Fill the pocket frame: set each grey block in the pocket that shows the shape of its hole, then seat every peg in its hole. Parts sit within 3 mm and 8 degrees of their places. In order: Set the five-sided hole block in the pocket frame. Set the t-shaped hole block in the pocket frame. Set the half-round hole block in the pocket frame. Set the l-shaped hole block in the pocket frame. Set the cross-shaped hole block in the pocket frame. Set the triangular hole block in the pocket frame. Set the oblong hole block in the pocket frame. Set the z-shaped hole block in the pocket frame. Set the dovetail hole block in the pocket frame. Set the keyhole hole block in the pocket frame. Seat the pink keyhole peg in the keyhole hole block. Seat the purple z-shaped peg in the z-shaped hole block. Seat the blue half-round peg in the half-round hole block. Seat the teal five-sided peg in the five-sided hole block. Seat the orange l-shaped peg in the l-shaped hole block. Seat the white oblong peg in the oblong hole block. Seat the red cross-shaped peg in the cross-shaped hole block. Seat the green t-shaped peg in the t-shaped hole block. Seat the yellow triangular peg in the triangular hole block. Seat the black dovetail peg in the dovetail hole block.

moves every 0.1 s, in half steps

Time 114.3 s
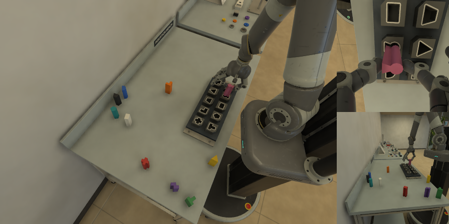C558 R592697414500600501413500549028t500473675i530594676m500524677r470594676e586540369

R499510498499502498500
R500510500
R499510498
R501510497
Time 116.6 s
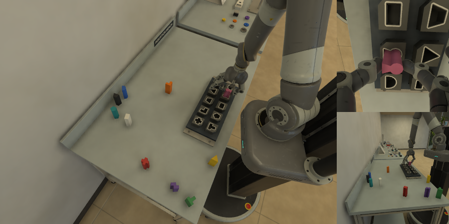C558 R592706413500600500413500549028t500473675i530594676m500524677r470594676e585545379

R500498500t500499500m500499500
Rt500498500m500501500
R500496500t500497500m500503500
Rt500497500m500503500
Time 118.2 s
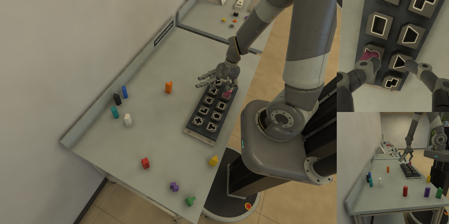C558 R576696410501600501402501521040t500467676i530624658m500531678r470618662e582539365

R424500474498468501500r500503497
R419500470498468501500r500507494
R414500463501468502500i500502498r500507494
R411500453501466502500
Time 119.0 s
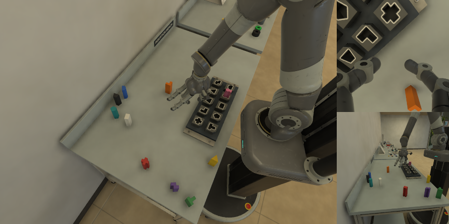C558 R537697387501600500405501470040t500467676i530623659m500531678r470625657e569540355

R416498410501466502500
R422500404500468500500
R428500397498468501500
R439500392498466501500e481504454
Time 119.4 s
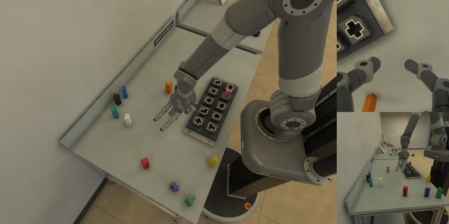C558 R520696365501600501415501447040t500467676i530623659m500531678r470625657e564541345

R447500391499466503500e482504453
R456500390499466503500
R462498392498466501500
R471498398498468501500
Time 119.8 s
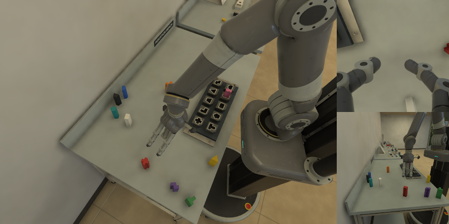C558 R511696341500600501432501427040t500467676i530623659m500531678r470625657e560542335

R478500400498468501500
R485500404498468501500
R492500410498468501500
R498500417498466501500
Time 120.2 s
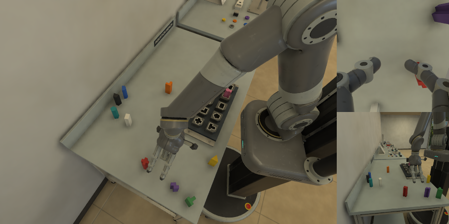C558 R508696320500600500453500412040t500467676i530623659m500531678r470625657e559543327

R502500422498466501500
R504500429498468501500
R508502434500468500500
R509508438500466500500
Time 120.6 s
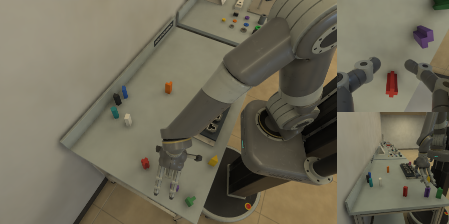C558 R509697305500600500477500403040t500467676i530623659m500531678r470625657e558544322

R512512441498466501500
R512512448498468501500
R512512454500468500500
R512512460500470500500
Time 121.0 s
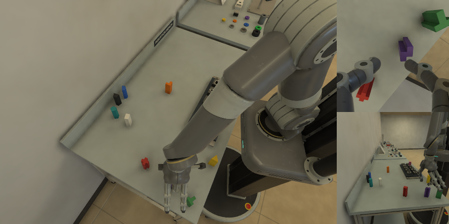C558 R512700293500600500502500400040t500467676i530623659m500531678r470625657e556545317

R510510465498474501500
R507506477498482501500
R504504488500490500500
R503502495500494500500
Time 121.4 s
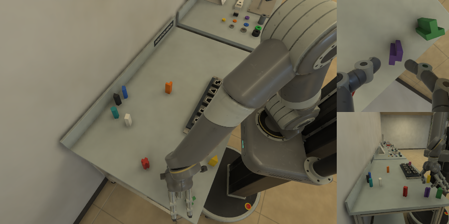C558 R513701289500600500514500401040t500467676i530623659m500531678r470625657e555547315

hold
hold
R499512496500508500500i500502498
R498528492500514500500t500503500i500501499m500495499r500499501
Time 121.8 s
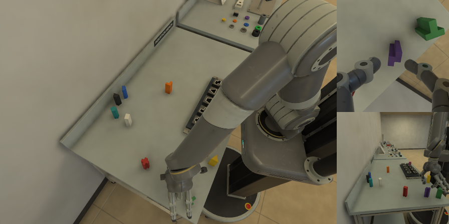C558 R513703288500600500511500401040t500467676i530622659m500531678r470625657e554547315

R496538493500510500500t500502500i500502498m500498500r500500499e477522474
R499538496500506500500t500504499i500501499m500493498r500499501
R500532500t500501500i500504496m500501500r500501499
R500522500i500504496r500504496
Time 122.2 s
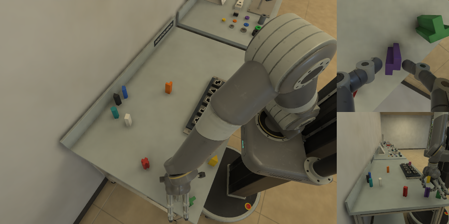C558 R513711287500600500507500400034t500470675i530622660m500527677r470623659e549552310

R500510500m500503501r500503497
hold
R501500502t500499500i500503497r500503497
hold
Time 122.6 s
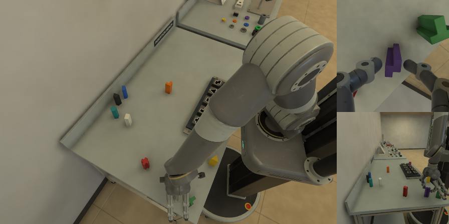C558 R513712288500600500507500400036t500469676i530621660m500529678r470622659e548553309

hold
hold
Rt500508500m500492500r500502498
Rt500511500m500489500
Rt500511500m500489500
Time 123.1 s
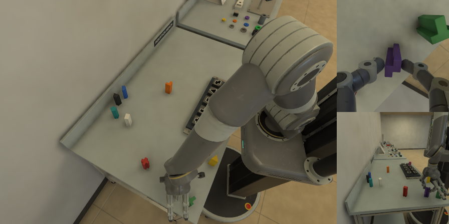C558 R513712288500600500507500400024t500475676i530621660m500522678r470621660e548553309

Rt500502500i500503497m500497499
Rt500505498i500501499m500489496r500500499
Rt500510496i500497502m500481492r500497503
R501494504500502500500t500513495i500494505m500479492r500493505
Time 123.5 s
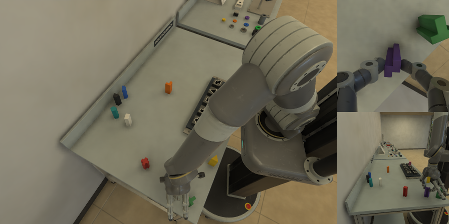C558 R513712288500600500507500400021t500476676i530616664m500520678r470618663e548553309

R502484514500508500500t500514495i500493505m500479492r500493505
R505464534500516500500t500514495i500495503r500493505
R508440556500526500500i500496503r500492505
R509430573500532500500i500493504r500492505
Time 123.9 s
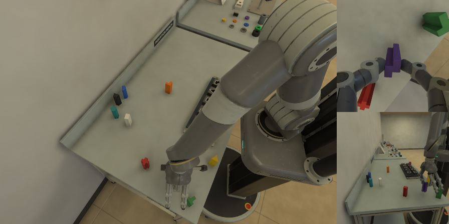C558 R514702297499600500492500400020t500477675i530610669m500520678r470609669e555547315

R510432581499536498500i500493504r500492505
R509446585499536498500i500496502r500492504
R508464590500536500500i500496502r500494503
R512480593502536499500i500495503
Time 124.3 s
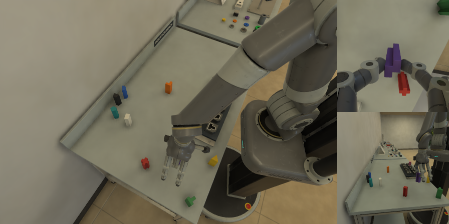C558 R516691316499600499465499407020t500477675i530603672m500520678r470600674e567539326

R515492598501536497500r500495502
R517500602501536497500
R519502608502536499500
R524500610502536499500
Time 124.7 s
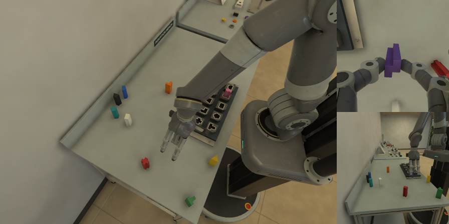C558 R520691339500600499440499420020t500477675i530599675m500520678r470596676e570537333

R529500613500536500500
R534500617500536500500
R541500619502536499500
R547500617502536499500
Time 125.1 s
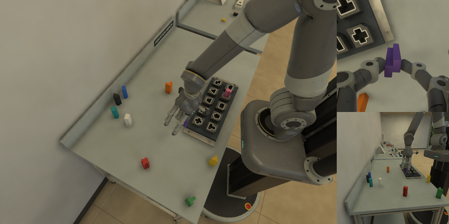C558 R528691365500600499420499440020t500477675i530599675m500520678r470596676e573537342

R552500613502536499500
R556500612502536499500e504504530
R562500610502536499500
R564500605502536499500
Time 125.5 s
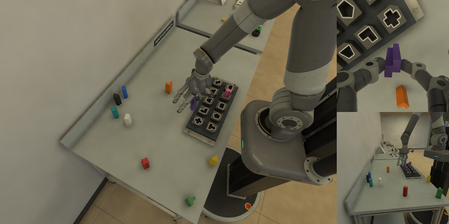C558 R541691390499600499407499464020t500477675i530599675m500520678r470596676e575537350

R567500600502536499500
R569500593501536497500
R568500585501536497500
R569500581502536499500
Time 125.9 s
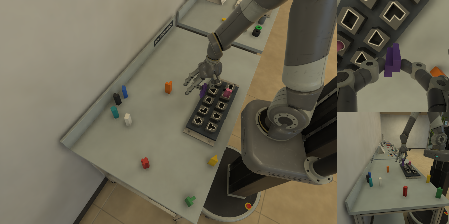C558 R556691410499600499400499492020t500477675i530599675m500520678r470596676e576539359

R567500577502536499500
R565500571502536499500
R562500568502536499500
R560500562499536498500
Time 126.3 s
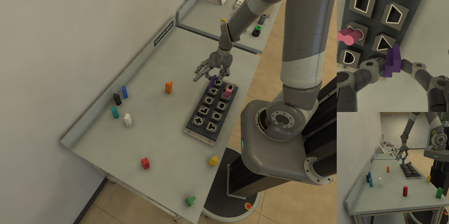C558 R571691426499600499402499520020t500477675i530599675m500520678r470596676e578541368

R558500561499536498500
R552500555502534499500
R545500548502530499500
R535512537502524499500
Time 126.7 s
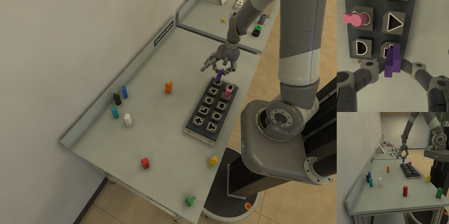C558 R582691437500600500410500543020t500477675i530599675m500520678r470596676e578545375

R523534524502516499500
R511536513500508500500e485524532
R504518505500504500500
hold
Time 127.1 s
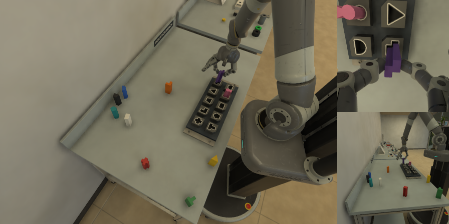C558 R584697440500600499413500549020t500477675i530599675m500520678r470596676e576549381

hold
hold
R500502500500498500500
R501504496
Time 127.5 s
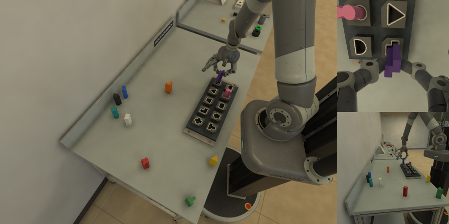C558 R584697440500600500412500548020t500477675i530599675m500520678r470596676e576549381

R501508496502498499500
R499510498
R499510498
R500510500
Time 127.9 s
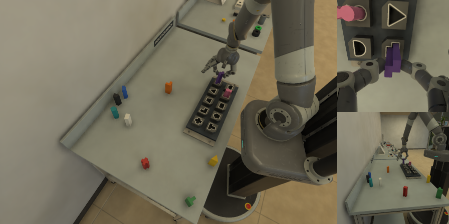C558 R584699439500600500412500548020t500477675i530599675m500520678r470596676e576549382

R502512499
R500512500
R499510498
R500510500
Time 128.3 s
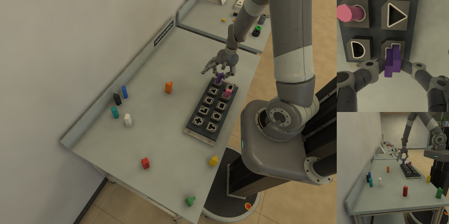C558 R584702439500600500412500548020t500477675i530599675m500520678r470596676e576551384

R500510500
R500510500
R500510500
R500512500
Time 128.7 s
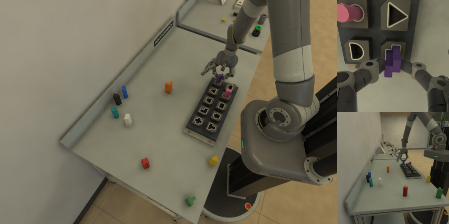C558 R584704439500600500412500548020t500477675i530599675m500520678r470596676e576552386

R500512500
R500510500
R500508500
hold
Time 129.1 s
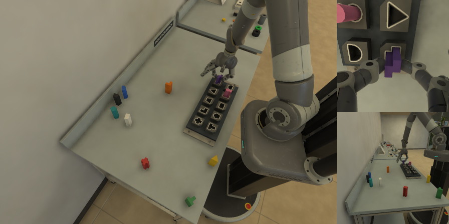C558 R584706439500600500412500547020t500477675i530599675m500520678r470596676e575553388

hold
Rt500509497m500486495
R500500500t500502499m500497499
R500498500t500499500m500501500
Rt500497500m500502500
R500496500t500496500m500503500
R500494500m500503500
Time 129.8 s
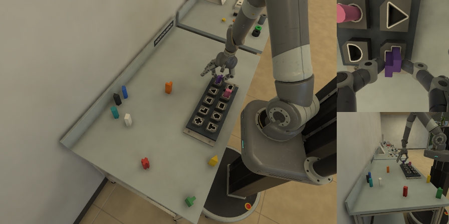C558 R584706439500600500412500548026t500474675i530599675m500523678r470596676e575553387

R500488500
R500484500i500512492m500502500r500514493
R500478500t500499500i500519488m500502500r500517491
R497472499t500499500i500519487r500517490
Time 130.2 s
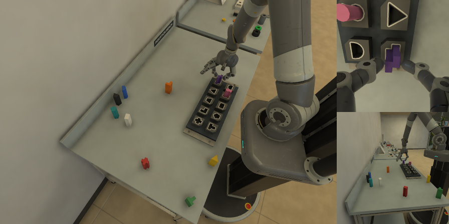C558 R584702439500600501412499548031t500472675i530608670m500526678r470606671e576551385

R484470497497508499500i500514489r500515489
R465472495497520499500r500513490
R427484490500538500500i500503497r500510492
R397494488500554500500t500499500
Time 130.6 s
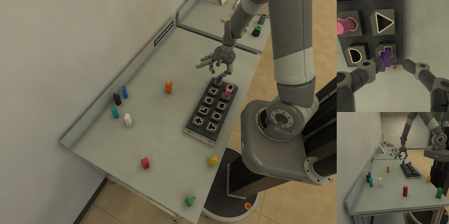C558 R576697438500600500421500561032t500471676i530617664m500527678r470622659e571549378

R381500484499562498500
R379502483499564498500i500505496r500501499
R379500483500564500500i500506495e417530452
R379500483500564500500
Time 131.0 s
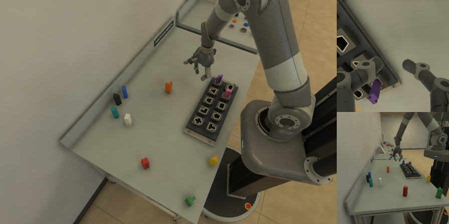C558 R549697435501600499459501591033t500471676i530617664m500527678r470624657e553555369

R377500484500564500500i500505496
R377500484503564501500i500505496
R379500483503566501500i500505496
R381500482500566500500i500505495
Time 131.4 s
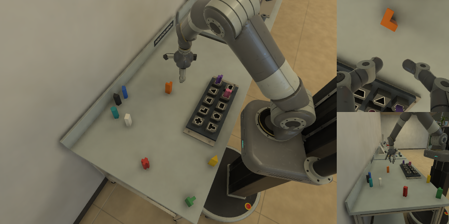C558 R522697431501600500509500600033t500471676i530621660m500527678r470624657e537564357

R379502483501564502500
R379502485501564502500i500504496
R379502485501564502500
R377504484501564502500
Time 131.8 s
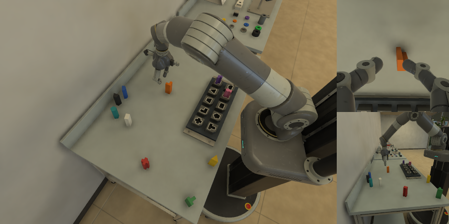C558 R495697427501600499556500583033t500471676i530621660m500527678r470624657e524577348

R379508483501564502500
R379512483501564502500i500505496e458582482
R379514485501564502500e463588491
R379514485501564502500i500503497
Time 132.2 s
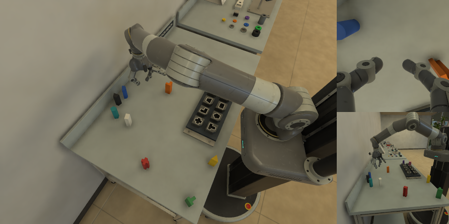C558 R467699423501600499589499546033t500471676i530624657m500527678r470624657e515596344

R391512488501560502500
R406510489501552502500
R432506493501536504500
R459504497501522504500
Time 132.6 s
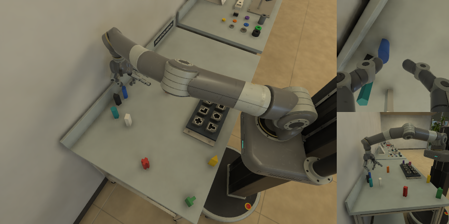C558 R447702420501600499600499509033t500471676i530625657m500527678r470624657e511611350

R484500501
hold
hold
R500500500
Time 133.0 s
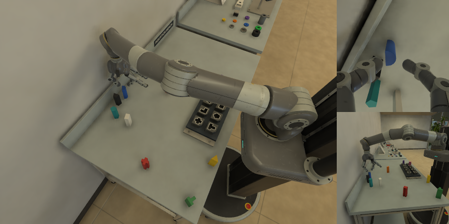C558 R445702420500600500600500504033t500471676i530625657m500527678r470624657e511613351

R498502501
R497512499500496500500
R497526497501494502500
R494536496501494502500
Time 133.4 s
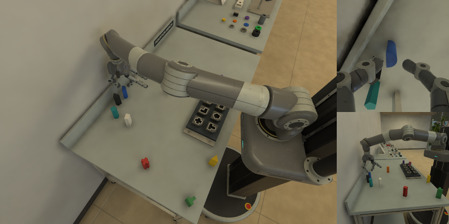C558 R444705420500600500600500507033t500471676i530625657m500527678r470624657e511614351

R497536497
R500530500
R500522500
R500510500
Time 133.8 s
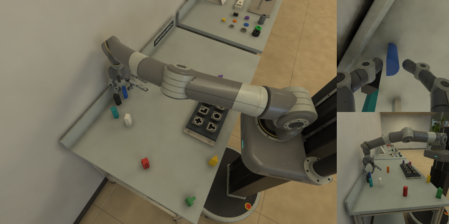C558 R444711420500600500600500508033t500471676i530625657m500527678r470624657e511618351

R500502500
hold
hold
Rt500508500m500492500
Rt500511500m500488500
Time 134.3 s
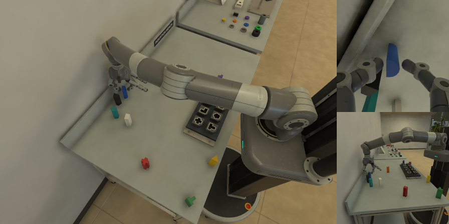C558 R444712420499600500600501508027t500473676i530625657m500524678r470624657e511618351

Rt500511500
Rt500502500i500499501m500496499
Rt500505497i500494505m500489495r500495504
Rt500510495i500493506m500481491r500493506
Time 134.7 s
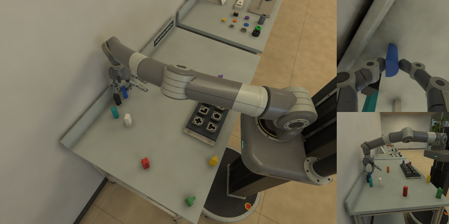C558 R444712420499600500600501508018t500478676i530622659m500519678r470622659e511618351

R500496500t500513495i500493506m500479491r500493506
R500490500t500514495i500492506r500492506
R508476499500494500500i500492506r500492506
R526460502500488500500i500492506r500492506
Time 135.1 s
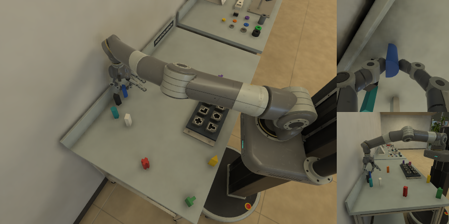C558 R445708420499600500599501512016t500479675i530613666m500518677r470613666e511616350

R554452505500476500500i500492505r500492505
R585450508500462500500i500492505r500492505e510422461
R606450507499452498500i500492505r500493504
R618448507501446497500i500492505r500492504
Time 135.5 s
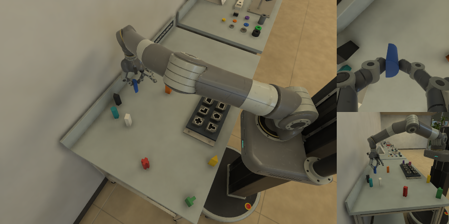C558 R464697421498600500591501541016t500479675i530604672m500518677r470604672e514598343

R625448509501442497500
R629452508499440498500i500496502r500494503
R629462508499442496500r500494502
R628474511501442496500
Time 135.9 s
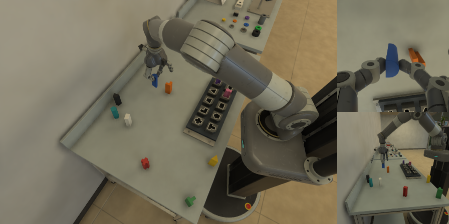C558 R492688423498600500564501577016t500479675i530599675m500518677r470596676e525575341

R626484511499442496500i500499500r500497501
R628492511499442496500
R628498511499442498500i500498501e559444531
R628500511499442498500i500497501
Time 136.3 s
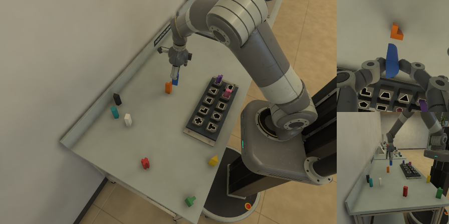C558 R520687425499600500524501597016t500479675i530597675m500518677r470595676e538559348

R627500509501442497500
R625500509501442497500
R627500509499442498500
R625500509499442498500
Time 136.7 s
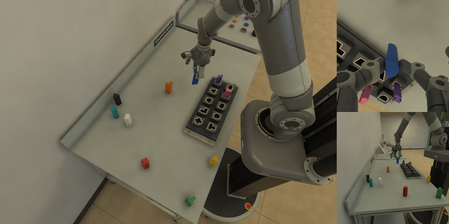C558 R548687427499600500479500598016t500479675i530595676m500518677r470594676e554549356

R625500509499442498500
R625500509499442498500
R625500509499442498500
R625500509499442498500e561486531
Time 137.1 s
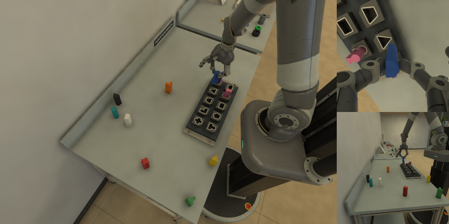C558 R576687429499600500438500578016t500479675i530595676m500518677r470594676e571543365

R621508509500446500500e553492533
R607526507500450500500e545504546
R589540507501458497500e536514553
R563544507501472497500e525518551
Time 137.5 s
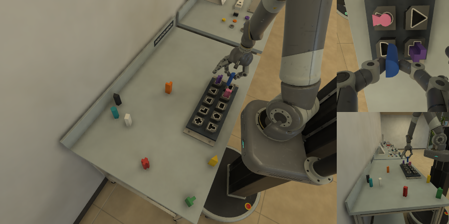C558 R598693431499600500415500552016t500479675i530595676m500518677r470594676e582543374

R537538503499484498500
R515520499500492500500
hold
hold
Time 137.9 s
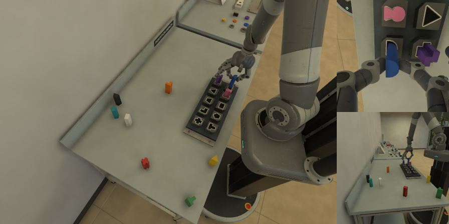C558 R601697431499600499412500547016t500479675i530595676m500518677r470594676e584546380

hold
R500500500501502497500
R501504497501504497500
R500508494501504497500
